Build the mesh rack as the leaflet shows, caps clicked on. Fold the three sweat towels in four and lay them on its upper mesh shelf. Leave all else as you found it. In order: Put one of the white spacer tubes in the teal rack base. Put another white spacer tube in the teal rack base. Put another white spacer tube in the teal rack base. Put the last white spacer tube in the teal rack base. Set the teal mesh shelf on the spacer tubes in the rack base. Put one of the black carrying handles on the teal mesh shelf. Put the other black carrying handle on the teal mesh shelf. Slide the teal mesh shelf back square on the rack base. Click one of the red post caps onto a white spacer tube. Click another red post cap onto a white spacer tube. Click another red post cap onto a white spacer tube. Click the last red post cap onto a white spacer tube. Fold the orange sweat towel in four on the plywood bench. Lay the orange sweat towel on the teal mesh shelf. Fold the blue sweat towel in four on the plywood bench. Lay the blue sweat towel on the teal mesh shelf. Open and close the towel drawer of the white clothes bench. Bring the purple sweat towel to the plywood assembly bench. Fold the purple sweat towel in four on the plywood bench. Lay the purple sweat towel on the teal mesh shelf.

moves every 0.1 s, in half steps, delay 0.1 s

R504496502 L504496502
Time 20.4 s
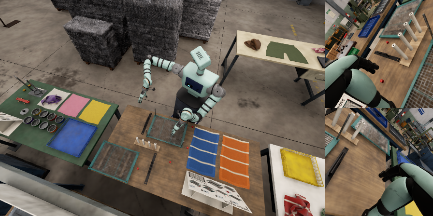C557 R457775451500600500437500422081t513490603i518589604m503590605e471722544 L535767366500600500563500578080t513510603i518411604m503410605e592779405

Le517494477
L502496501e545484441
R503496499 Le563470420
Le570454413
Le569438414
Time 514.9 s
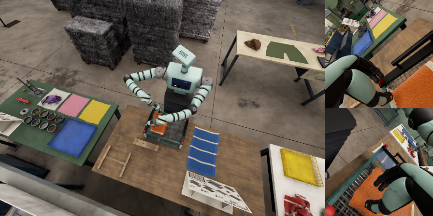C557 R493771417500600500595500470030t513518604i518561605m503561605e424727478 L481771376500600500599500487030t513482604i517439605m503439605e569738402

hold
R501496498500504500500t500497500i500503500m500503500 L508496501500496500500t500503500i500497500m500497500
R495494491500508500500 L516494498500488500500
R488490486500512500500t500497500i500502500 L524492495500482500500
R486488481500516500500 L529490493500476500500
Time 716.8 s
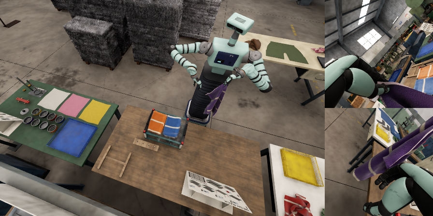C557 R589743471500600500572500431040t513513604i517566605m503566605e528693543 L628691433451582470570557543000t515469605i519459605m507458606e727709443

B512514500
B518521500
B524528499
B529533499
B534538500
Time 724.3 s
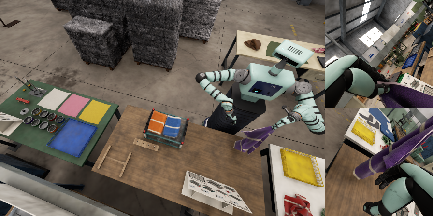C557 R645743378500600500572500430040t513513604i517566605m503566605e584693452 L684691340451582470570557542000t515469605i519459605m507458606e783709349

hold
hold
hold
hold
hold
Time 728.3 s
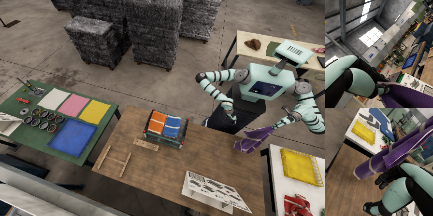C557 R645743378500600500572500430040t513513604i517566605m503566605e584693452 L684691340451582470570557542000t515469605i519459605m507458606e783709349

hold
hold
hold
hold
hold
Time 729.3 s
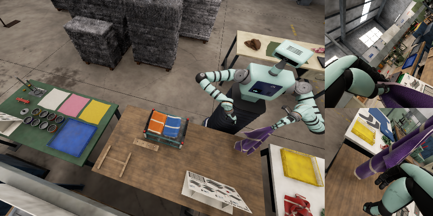C557 R645743378501600500571500430041t513513604i518566605m503566605e584693451 L684691340451582470570557542000t515469605i519459605m507458606e783709349

R507494488506514487500
R511492485506514485500
R511490485506514485500
R509492484508516486500
R509492484508516486500
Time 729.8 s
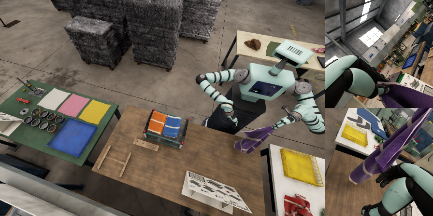C557 R647742374513599505562496422051t513508604i518571605m503571605e584695449 L684691340451582470570557542000t515469605i519459605m507458606e783709349

R509492484506516485500
R509492484506516485500
R509492484506516485500
R509492484506516485500
R508492486506516485500
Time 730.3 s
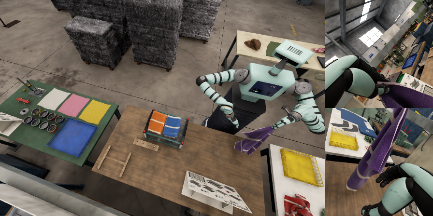C557 R650740369528596509548494413051t513507604i518571605m503571605e585697446 L684691340451582470570557542000t515469605i519459605m507458606e783709349

R508492486506516485500
R511492485506516487500
R511492485506516487500
R509492484506516485500
R509492484506516485500
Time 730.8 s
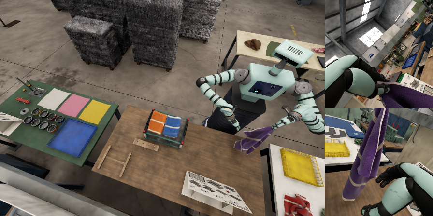C557 R652739365542590510533494406051t513507604i518571605m503571605e586699444 L684691340451582470570557542000t515469605i519459605m507458606e783709349

R510492487506516485500
R510492487506516485500
R509492484506516485500
R509492484506516485500
R510494487506516485500
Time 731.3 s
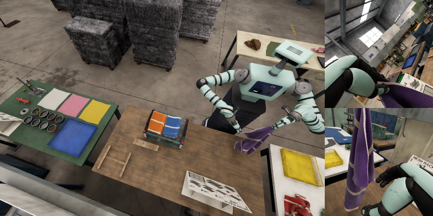C557 R655737360556582508518497402051t513507604i518571605m503571605e586701442 L684691340451582470570557542000t515469605i519459605m507458606e783709349

R510494487506516485500
R508492486508516486500
R508492486508516486500
R511492485506516485500
R511492485506514485500
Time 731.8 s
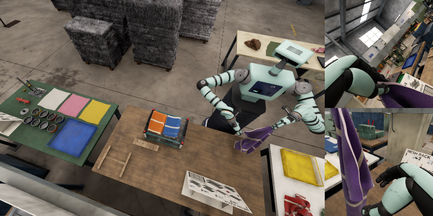C557 R657736355568573504502503400051t513507604i518571605m503571605e587702440 L684691340451582470570557542000t515469605i519459605m507458606e783709349

R509494489506512487500
R508494492504512491500
R504494495502508494500
R503496497502504496500
hold
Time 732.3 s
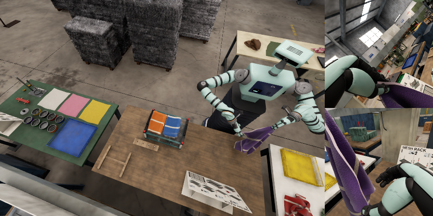C557 R659734352576565499492508401051t513507604i518571605m503571605e588703438 L684691340451582470570557542000t515469605i519459605m507458606e783709349

hold
hold
hold
hold
hold
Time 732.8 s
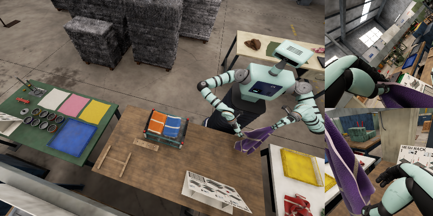C557 R659734351577564499491509401051t513507604i518571605m503571605e588703438 L684691340451582470570557542000t515469605i519459605m507458606e783709349

hold
hold
R504496502
R507500503
R512504503
R516508503
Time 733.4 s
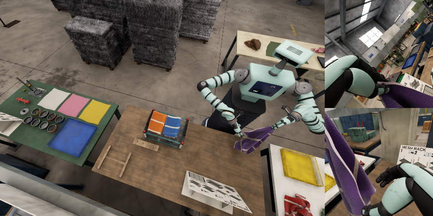C557 R659735351577564499491509401051t513507604i518571605m503571605e588704438 L684691340451582470570557542000t515469605i519459605m507458606e783709349

R520512504
R524514506
R526514505
R524516504
R523516503500502500500
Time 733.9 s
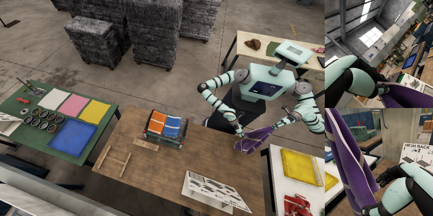C557 R665739352577564499491509401051t513507604i518571605m503571605e589707435 L684691340451582470570557542000t515469605i519459605m507458606e783709349

R523512503
R518510503
R514506504
R507502503
hold
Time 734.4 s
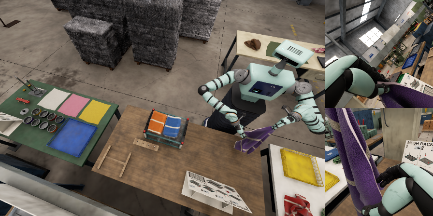C557 R669743352577564498490509401051t513507604i518571605m503571605e591712434 L684691340451582470570557542000t515469605i519459605m507458606e783709349

R503498503
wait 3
Rt500504500i500497500m500497500
Rt500506500i500494500m500495500
Rt500506500m500495500
Rt500505500i500495500m500495500
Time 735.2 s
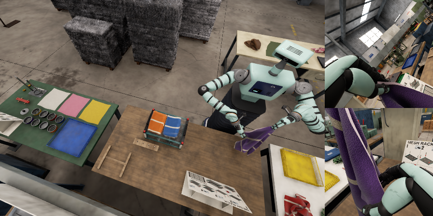C557 R670743352577564498491509401046t513510604i518569605m503569605e591712434 L684691340451582470570557542000t515469605i519459605m507458606e783709349

Rt500504500i500495500m500495500
Rt500504500i500495500m500495500
Rt500504500i500496500m500495500
Rt500504500i500496500m500495500
Rt500504500i500496500m500495500
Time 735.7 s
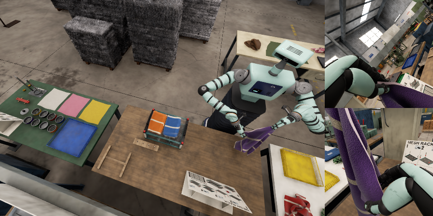C557 R670743352577564498491509401032t513517604i517561605m503561605e591712434 L684691340451582470570557542000t515469605i519459605m507458606e783709349

Rt500504500i500496500m500495500
Rt500504500i500496500m500495500
Rt500504500i500496500m500495500
Rt500504500i500496500m500495500
Rt500504500i500496500m500495500
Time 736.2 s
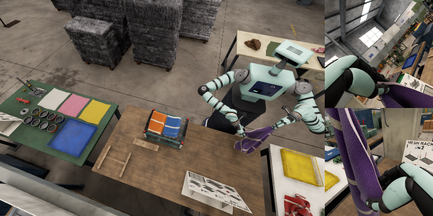C557 R670743352577564498491509401020t513522604i517555605m503554605e591712434 L684691340451582470570557542000t515469605i519459605m507458606e783709349

Rt500504500i500496500m500494500
Rt500505500i500496500m500494500
Rt500505500i500496500m500494500
Rt500505500i500495500m500494500
Rt500505500i500495500m500494500
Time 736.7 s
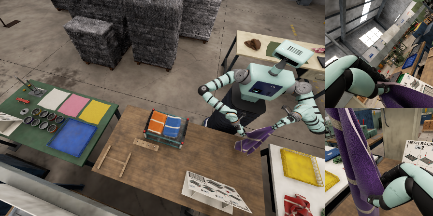C557 R670743352577564498491509401007t513528605i517549605m503545606e591712434 L684691340451582470570557542000t515469605i519459605m507458606e783709349

Rt500505500i500495500m500494499
Rt500506500i500495500m500495499
Rt500508499i500494499
Rt500503499i500493498
Rt500510497m501494497
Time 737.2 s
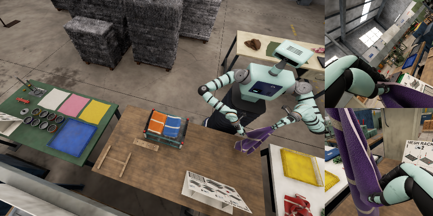C557 R670743352577564498491509401001t513530606i518545606m503542607e591712434 L684691340451582470570557542000t515469605i519459605m507458606e783709349

Rt501519494i499489496m501492496
Rt502526490i498485494m501490495
Rt502527489i498484493m502490494
hold
hold
hold
